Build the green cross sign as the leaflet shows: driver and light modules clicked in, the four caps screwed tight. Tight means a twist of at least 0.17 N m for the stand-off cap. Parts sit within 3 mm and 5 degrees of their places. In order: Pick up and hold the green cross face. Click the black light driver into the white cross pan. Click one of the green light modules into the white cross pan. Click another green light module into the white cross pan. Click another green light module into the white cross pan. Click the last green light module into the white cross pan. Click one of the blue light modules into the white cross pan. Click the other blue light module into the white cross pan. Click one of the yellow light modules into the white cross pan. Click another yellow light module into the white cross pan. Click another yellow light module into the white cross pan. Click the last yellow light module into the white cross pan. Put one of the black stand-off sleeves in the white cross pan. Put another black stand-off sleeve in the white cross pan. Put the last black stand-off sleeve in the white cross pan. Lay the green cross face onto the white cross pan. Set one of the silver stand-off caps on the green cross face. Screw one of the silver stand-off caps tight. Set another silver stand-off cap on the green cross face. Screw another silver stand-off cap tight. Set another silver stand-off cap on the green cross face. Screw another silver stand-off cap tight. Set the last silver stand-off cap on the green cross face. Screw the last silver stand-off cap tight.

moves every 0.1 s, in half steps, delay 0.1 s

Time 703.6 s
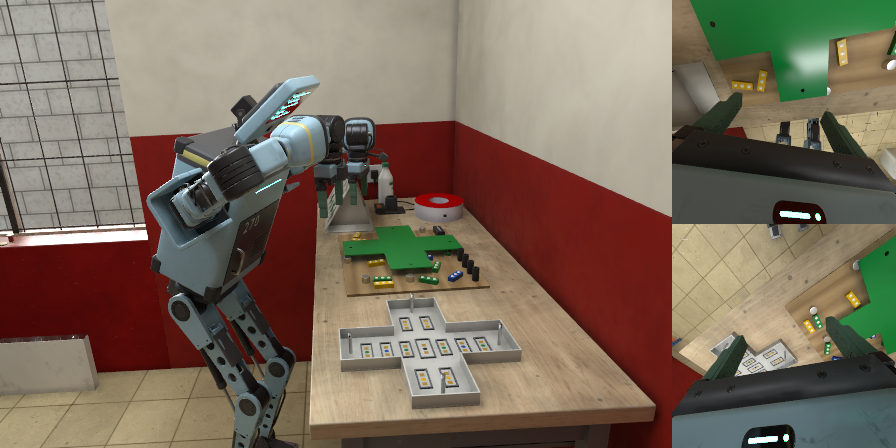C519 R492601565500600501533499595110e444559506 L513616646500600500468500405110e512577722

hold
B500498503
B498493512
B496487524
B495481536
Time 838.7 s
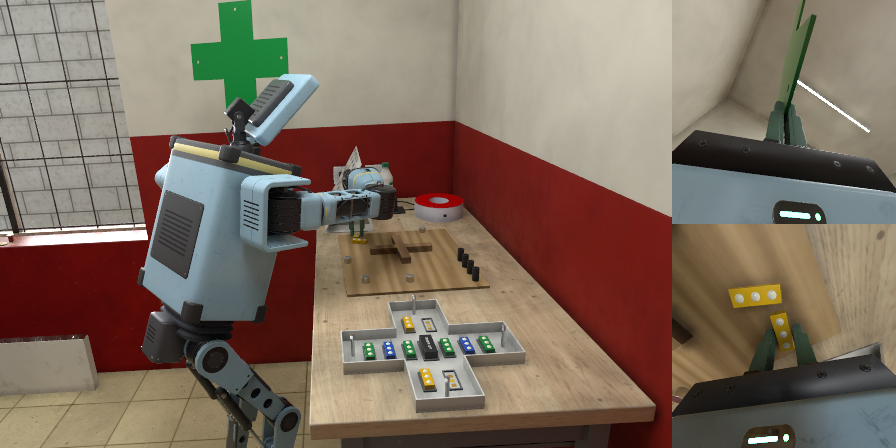C519 R510660676500600500402500522019e526605600 L416542708503400508469491405004e421662664

hold
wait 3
R501482498
R501462498
R501440496
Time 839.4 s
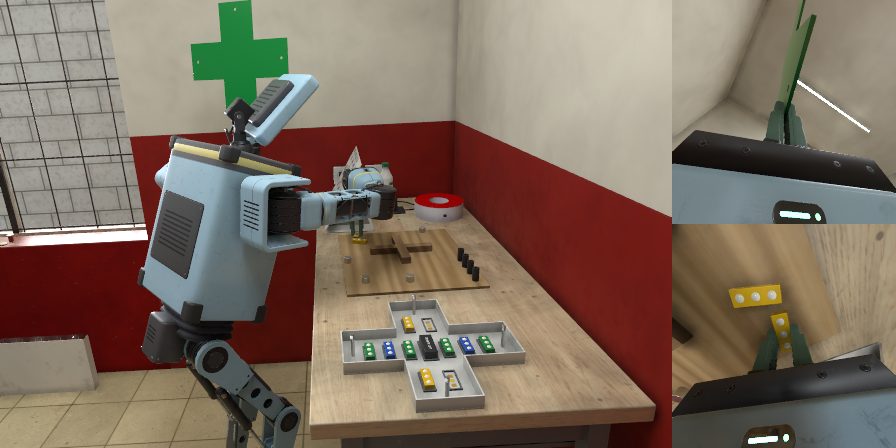C519 R510657676500600500403500522019e527603600 L416542708503400509469491405004e421662664

R506428489500504500500
R516430474500512500500
R525444456500520500500
R537464433500528500500
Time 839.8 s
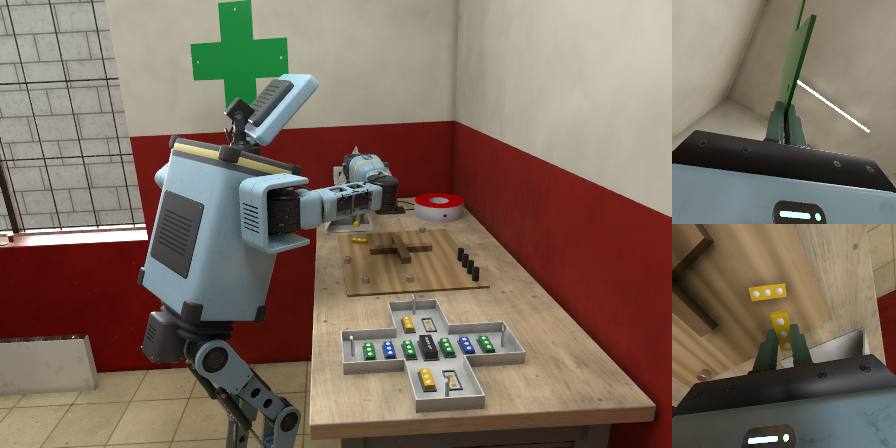C519 R512643672500600500404500528019e531597595 L416542708503400508469491405004e421662664

R546484415500536500500
R547496404500540500500
R547498400500540500500
R541500398499542502500
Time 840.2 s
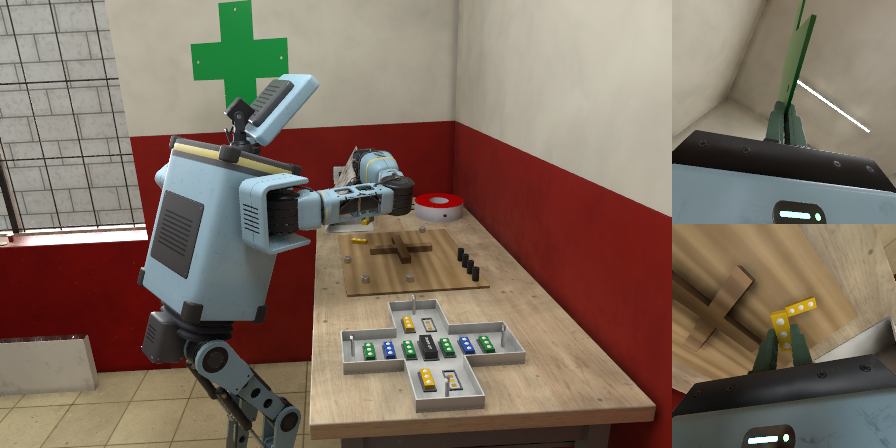C519 R522640653501600501415500553019e541597576 L416542708503400509469491405004e421662664

R536500396499542502500
R531500392498542499500
R527500391498542499500e512496390
R523500391500542500500
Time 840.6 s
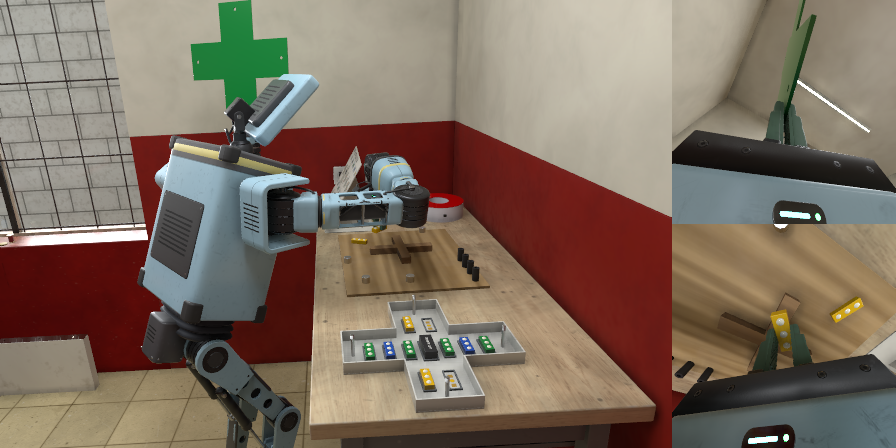C519 R530640630500600500436500577019e545598552 L416542708503400508469491405004e421662664

R516500391500540500500
R512502390499540502500
R512500390499542502500
R516500391498542499500
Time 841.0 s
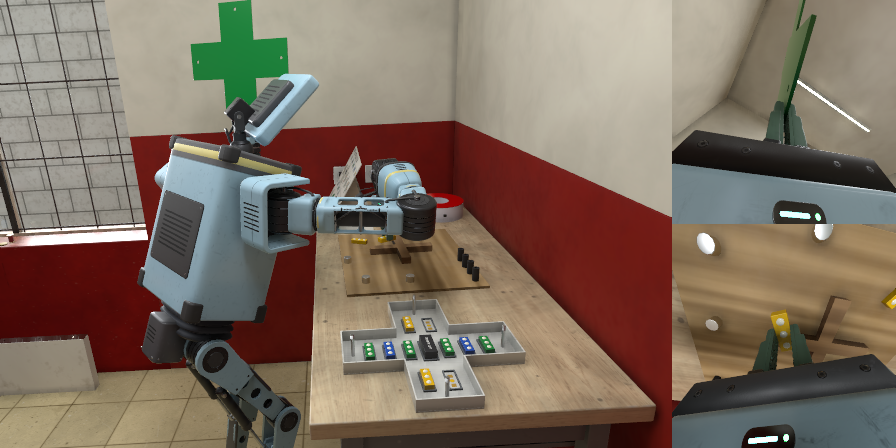C519 R534640607500600501463499593019e543598527 L416542708503400508469491405004e421662664

R522500393498542499500
R527500395500542500500
R534500395500542500500
R534500393499540502500
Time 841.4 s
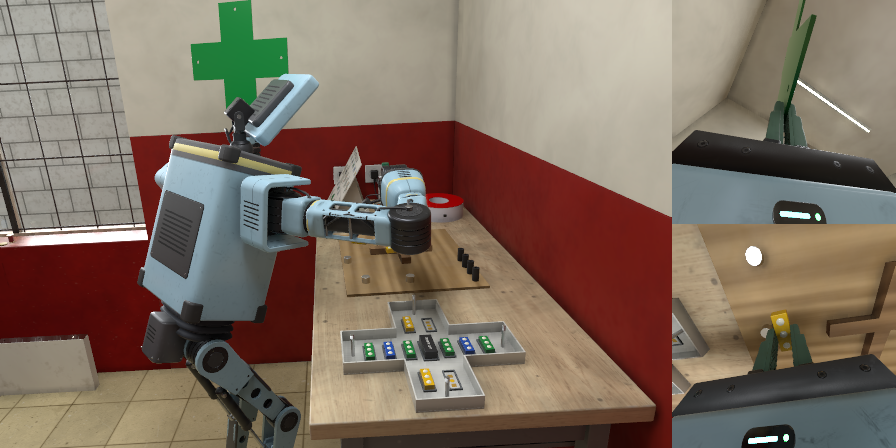C519 R539640583500600500494500600019e533596504 L416542708503400509469491405004e421662664

R530500394499540502500
R524498392498542499500
R519498390498542499500
R510500391500542500500e419490430
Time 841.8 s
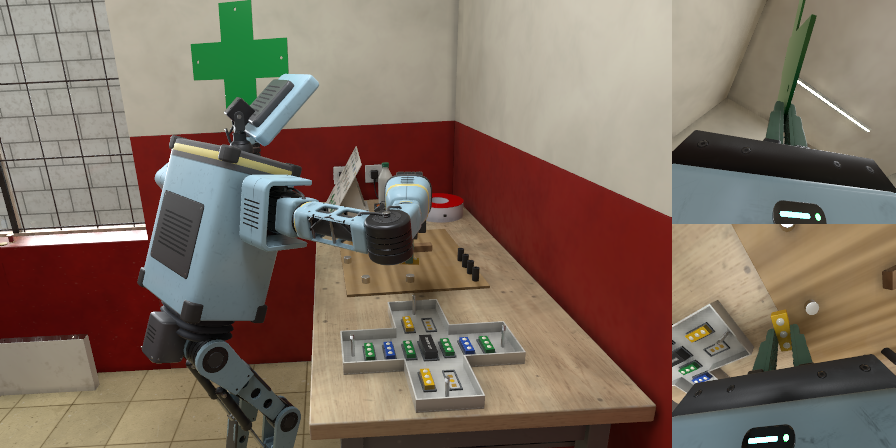C519 R545640560500600500525500597019e518592485 L416542708503400509469491405004e421662664

R504500391500542500500
R500500389500542500500
R498500389498542499500
R504500391498540499500e420494462
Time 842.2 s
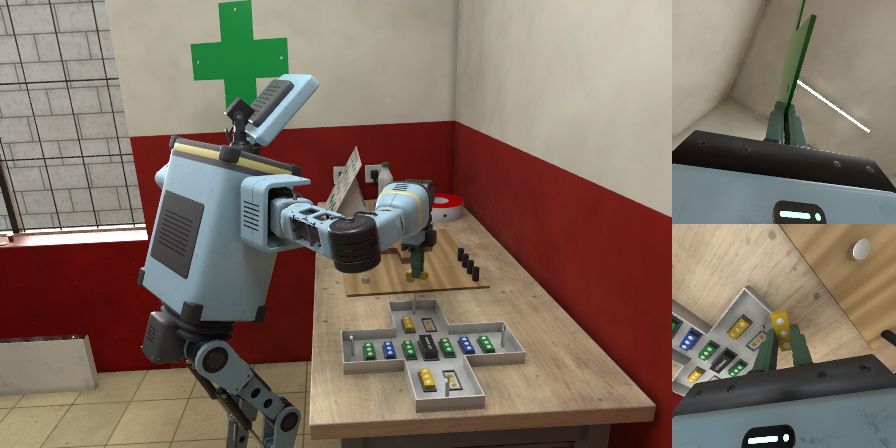C519 R547640536500600500554500584019e498590473 L416542708503400508469491405004e421662664

R512500391500540500500e431498473
R518500392500542500500e445496482
R523500391498542499500e454494485
R523500391498542499500e464498489
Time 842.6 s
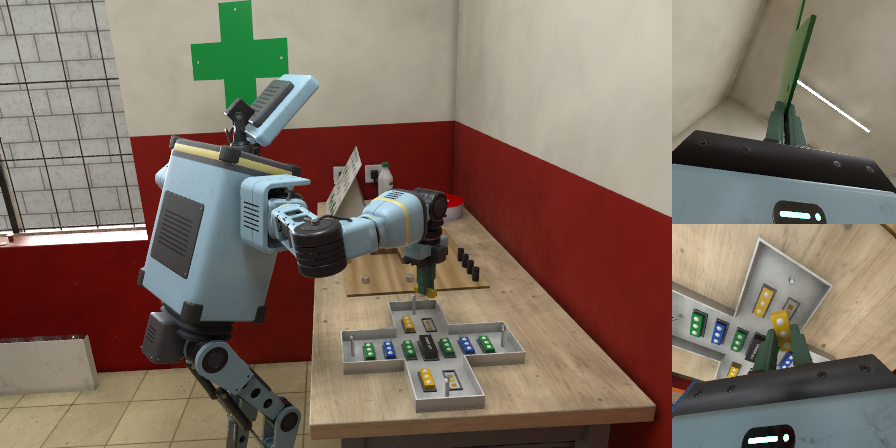C519 R550640512500600500577500563019e485589468 L416542708503400509469491405004e421662664

R518500392500542500500
R514500390500542500500
R508500390498542499500
R503502393498540499500e478500496
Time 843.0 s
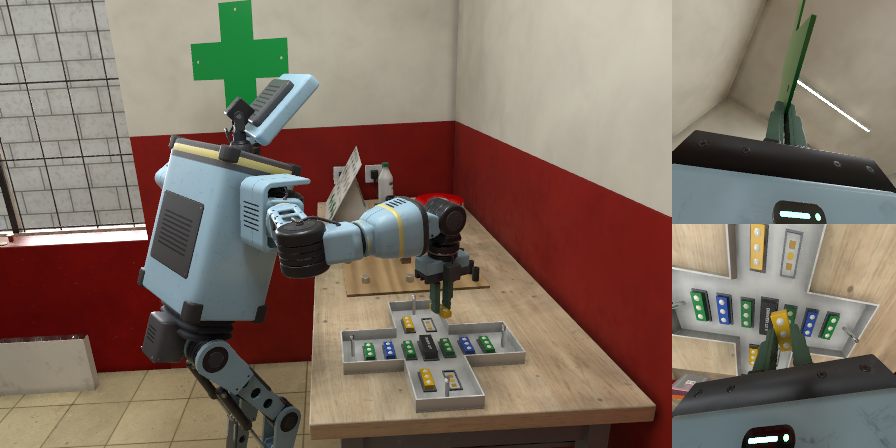C519 R554640489500600500593500536019e479588466 L416542708503400509469491405004e421662664

R501506398500538500500e486506497
R499520415500532500500
R499536434498524499500
R497552461498514499500
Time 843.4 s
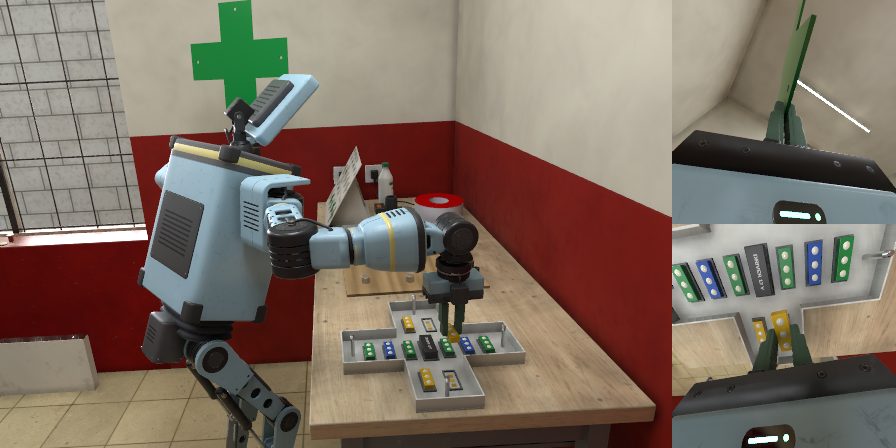C519 R554643468500600500599500510019e476589466 L416541708503400508469491405004e421662664

R501558481500508500500
R500550494e500516500
R500536500
R500520500
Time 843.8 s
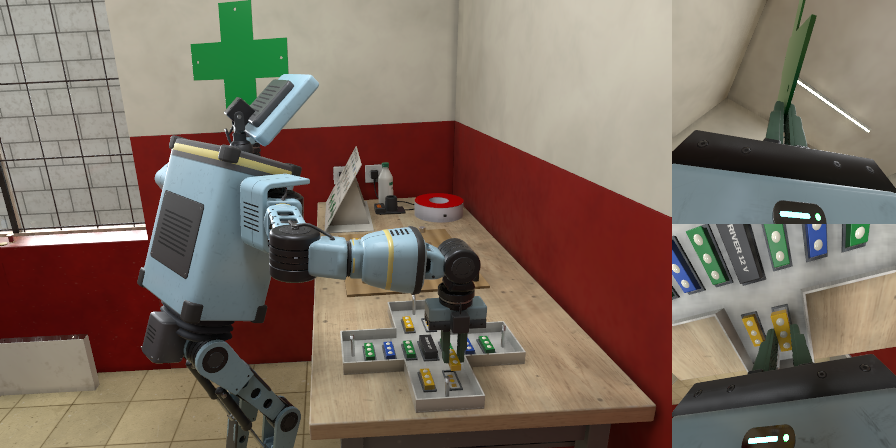C519 R553654464499600500600501505019e477592466 L416542708503400509469491405004e421662664

hold
hold
hold
hold
R499508496
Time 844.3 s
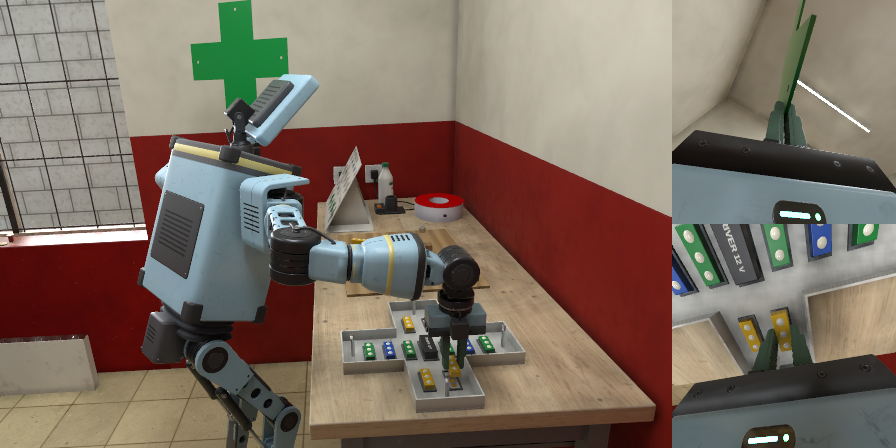C519 R553656464499600500600500505019e477592466 L416542708503400508469491405004e421662664

R498516493
R498516493
R499512497
R501510498
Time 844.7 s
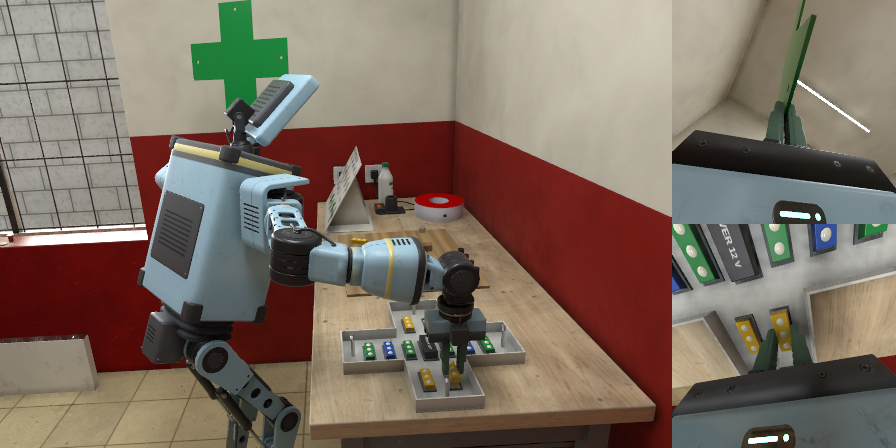C519 R553659463499600500600501505019e477592466 L416542708503400509469491405004e421662664

R501510496
R499510496
R499510496
R499518497
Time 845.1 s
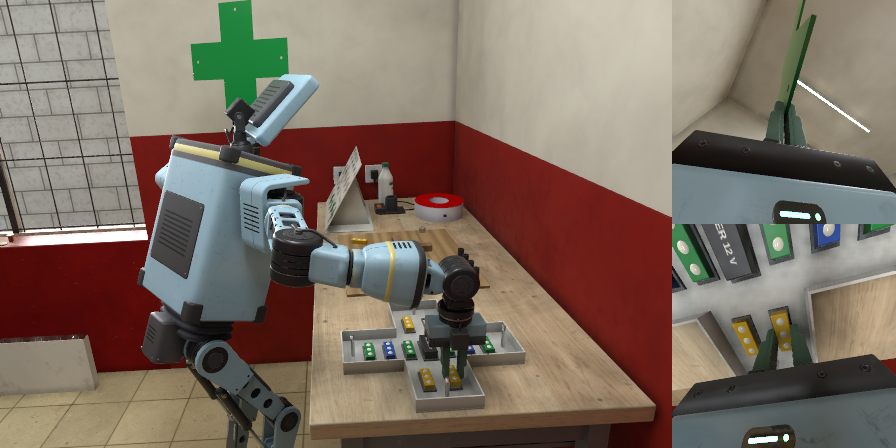C519 R553661462499600500600501505019e477593466 L416542708503400509469491405004e421662664

R499526502
R500526500
hold
hold
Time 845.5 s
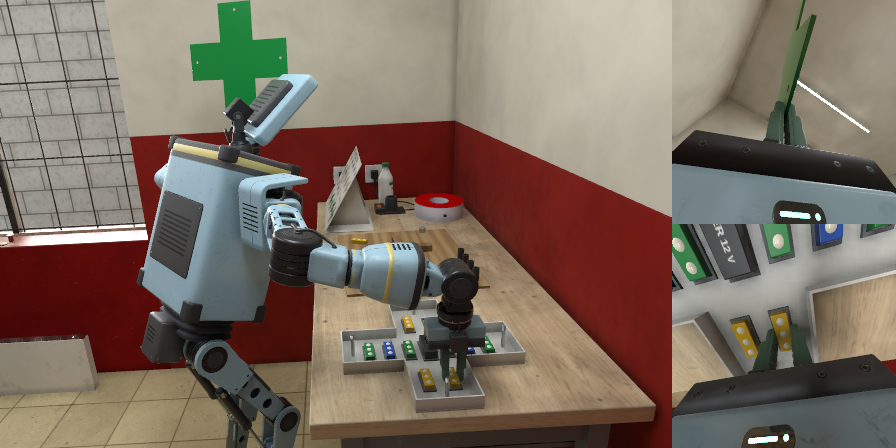C519 R553661462500600500600500505019e478593466 L416542709503400509469491405004e421662664

hold
R500528500
R502530501e500514500
hold
hold
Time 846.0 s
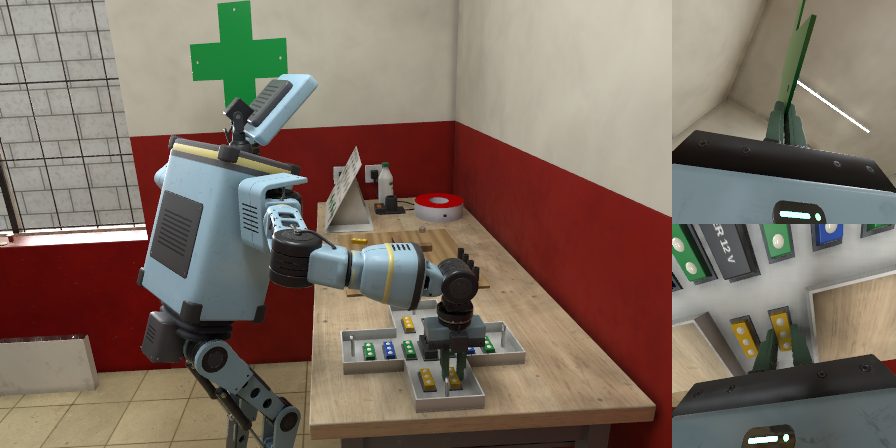C519 R553661462500600500600500505019e477594466 L415542709503400508469491405004e421662664

hold
hold
R500512500
R500498500
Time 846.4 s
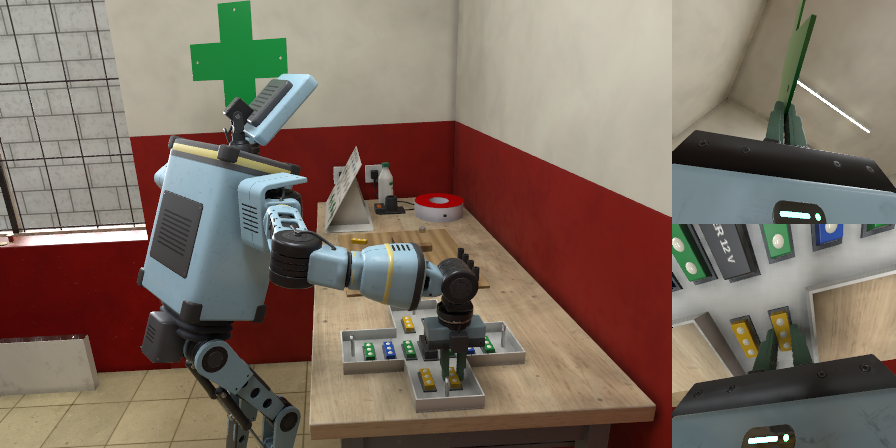C519 R553661462500600500600500505019e477594466 L416542709503400509469491405004e421662664

R500494500
hold
R499494502500500500500
hold
hold
